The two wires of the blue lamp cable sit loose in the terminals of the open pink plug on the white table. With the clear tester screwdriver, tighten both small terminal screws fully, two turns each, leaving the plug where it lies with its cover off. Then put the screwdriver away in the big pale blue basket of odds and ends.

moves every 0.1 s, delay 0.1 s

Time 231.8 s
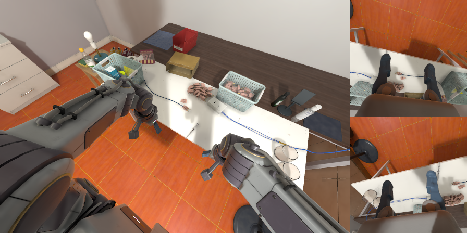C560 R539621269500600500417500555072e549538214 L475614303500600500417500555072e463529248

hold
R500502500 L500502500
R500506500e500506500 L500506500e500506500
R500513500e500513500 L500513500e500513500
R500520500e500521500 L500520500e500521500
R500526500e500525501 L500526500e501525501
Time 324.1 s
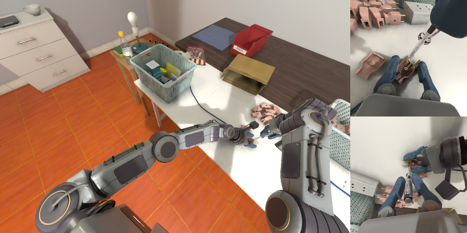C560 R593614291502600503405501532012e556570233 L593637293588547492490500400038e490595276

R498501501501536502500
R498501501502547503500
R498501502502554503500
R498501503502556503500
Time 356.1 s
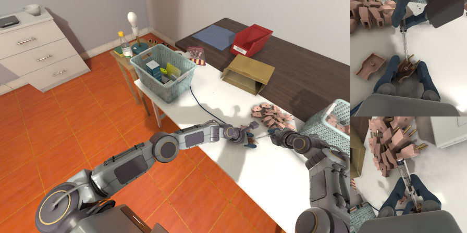C560 R615632301516580557536549421005e568571225 L594637293588547491490500401038e490595275

R503500483499521500500
R502500483499522499500
R501500483499521499500
R500500485499518499500
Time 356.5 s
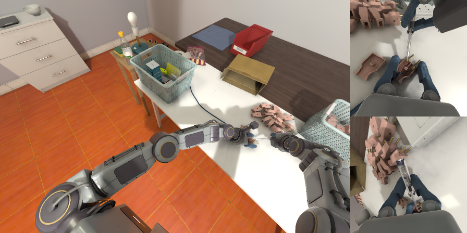C560 R616632295530581551514549414005e562563226 L594637293588547491490500401038e490595275

R500500489500514499500
R500500493
R500500497500504500500
R500500499499501500500
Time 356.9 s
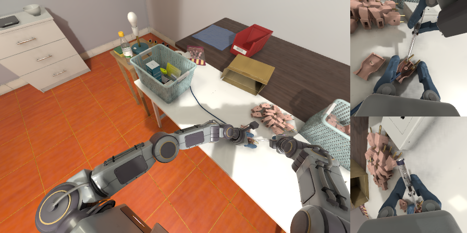C560 R616631292538580546501549413005e557559227 L594637293588546491490500401038e490595275

hold
hold
R500499500
R500498500
R500498503500497502500
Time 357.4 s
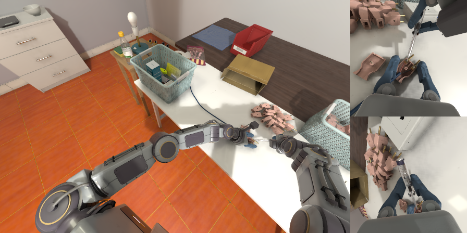C560 R616631292538581545501548412005e557559228 L594637293588546491490500401038e490595275

R500500506501493503500
R501502510501487505500
R501503513501482505500
R500504515501480506500
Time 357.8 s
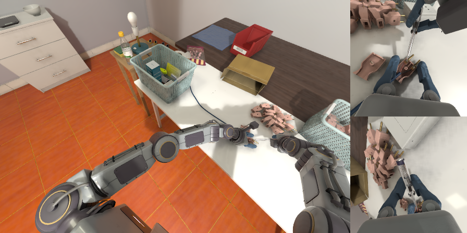C560 R616631294533582548505549413005e559561227 L594637293588547491490500401038e490595275

R499504516501479506500
R497505516501479507500
R497505516501479506500
R496505514501481505500e522558493
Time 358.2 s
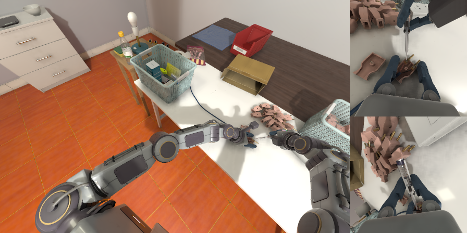C560 R616633299514583554522550416005e569571225 L594637293588547491490500401038e490595276

R499504508501486504500e511555497
R501503502e504537499
R502503499
hold
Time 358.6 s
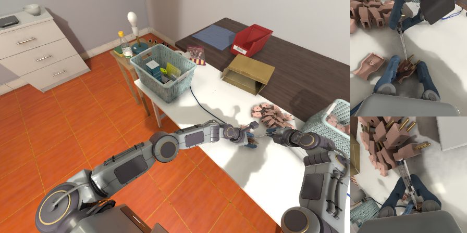C560 R615634303500583556535552422005e574589223 L594637293588547491490500401038e490595276

hold
hold
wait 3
R500501501499500499500
hold
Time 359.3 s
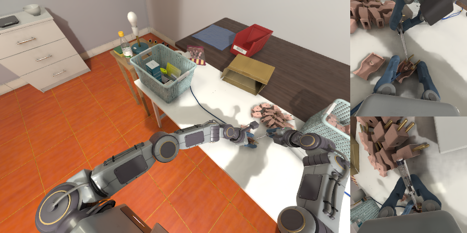C560 R615634303499583556535552422005e574590223 L594637293588547491490500401038e490595276

Re499497502
R500501500
R500502500e500494500
R500502500e501496501
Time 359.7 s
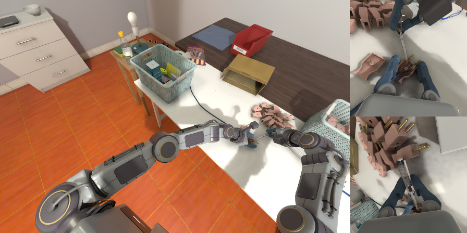C560 R615635303500584555535551422005e574590223 L594637293588547491490500401038e490595275

R500502500e500498500
hold
hold
hold
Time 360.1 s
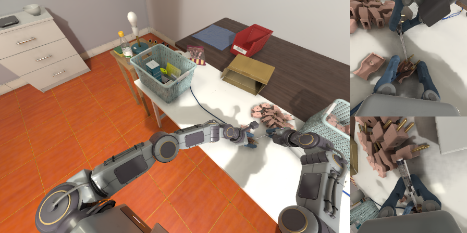C560 R615635303500584555535551422005e574589223 L594637293588547491490500401038e490595276

hold
hold
R500500499
hold
R500501499
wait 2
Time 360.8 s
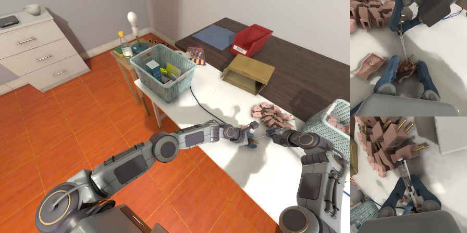C560 R615635303500584555535551422005e574589223 L594637293588547491490500401038e490595276

hold
R500501500
hold
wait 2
R500501499500502500500
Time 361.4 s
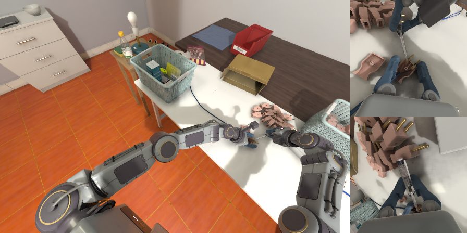C560 R615635303500584555535552422005e574589223 L594637293588547491490500401038e490595276

R501501495500507500500e500473498
R503501490500513500500
R504501485500518500500
R505500482500521500500
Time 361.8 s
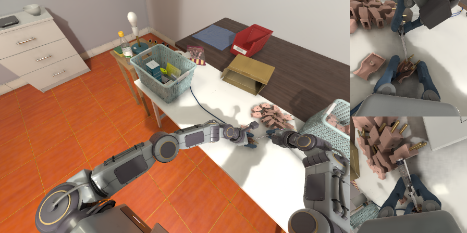C560 R616636302505583555527552419005e574582223 L594637293588547491490500401038e490595276

R504500482499521500500
R503500484499518500500 L499501500500499501500
R502500487499513500500
R501500492500508500500
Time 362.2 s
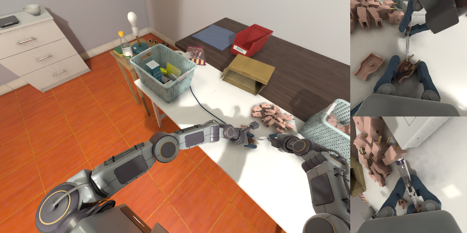C560 R617636296518584552508551415004e570569223 L594637292588547490489500401038e490595275

L500501502
hold
hold
hold
R500499496499503500500
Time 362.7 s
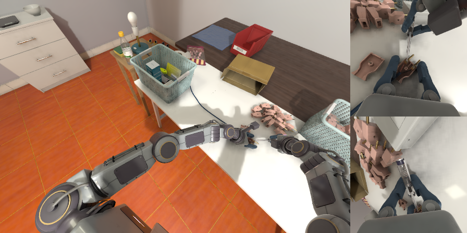C560 R617636295521583551503552414004e568566223 L594637292588547490489500401038e490595275

R500499493499508500500
R499499488500514500500
R499500485500519500500
R497499482500521500500
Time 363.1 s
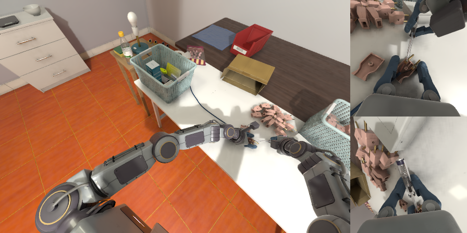C560 R617636292527583548494552415004e566563223 L594637292588547490489500401038e490595275

R496499481499522500500
R494499481499522500500
R493500482499523500500
R492500483499523500500
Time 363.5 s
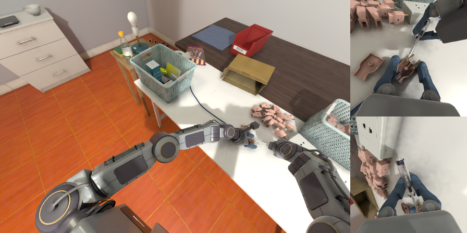C560 R616636286539583539471552419004e561558224 L594637292588547490489500401038e490595275

R491500483499523500500
R489499484499523500500
R488499485499522500500
R489499488499518500500
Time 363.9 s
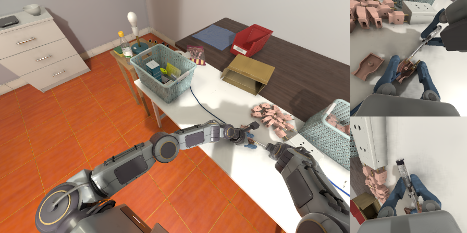C560 R613635280549583526450552430004e555555226 L594637292588547490489500401038e490595275

R491500491500514500500
R494500495500508501500
hold
R498500499
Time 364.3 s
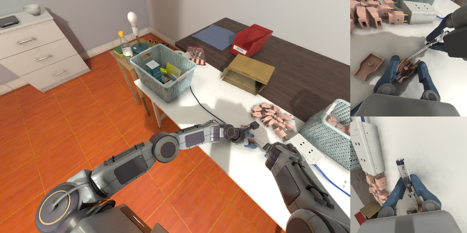C560 R610635278553583518440552439004e551554227 L594637292588547490489500401038e490595275

hold
hold
R497500498500504500500
R494500496500508500500
R490500493500514500500
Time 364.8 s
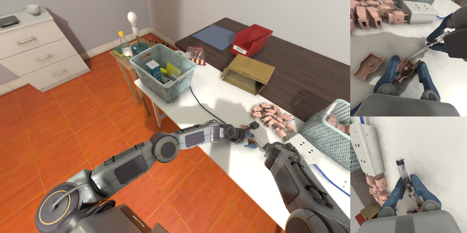C560 R610635277553583516438552441004e551554227 L593637292588547490489500401038e490595275

R487501491500518501500
R484501490500522501500
R483501491499523501500
R482500492499523501500
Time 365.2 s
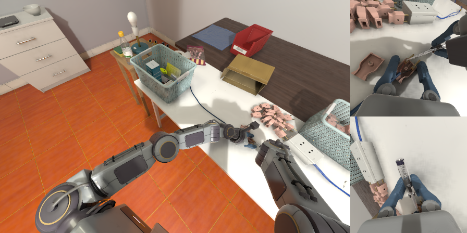C560 R606635274556583505426552457004e547555229 L593637292588547490489500401038e490595276

R482500494499522501500
R484500495500519500500
R487500497500514500500
R491501498500508500500 L500501502
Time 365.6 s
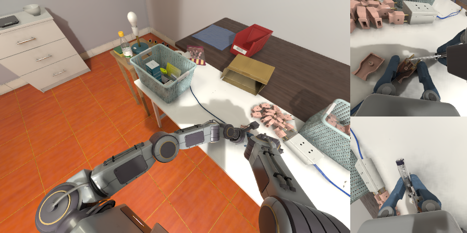C560 R600635272555583490418552476004e544557232 L593637292588547490489500401038e490595276

R495501500500504501500
hold
hold
hold
